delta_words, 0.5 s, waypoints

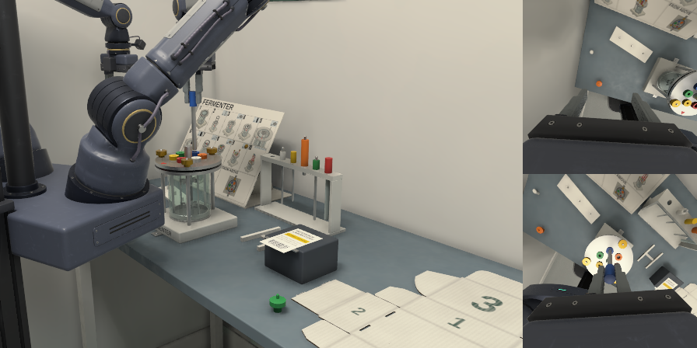R -173 197 1397, 0 100 1, 99 0 -15, 18. L -399 218 1569, 0 100 0, 80 0 -60, 82. Base. Camera 1290, 0 27 96, 100 0 0

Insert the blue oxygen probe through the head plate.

R down 10 away 1 close 18 L right 0 B500500500
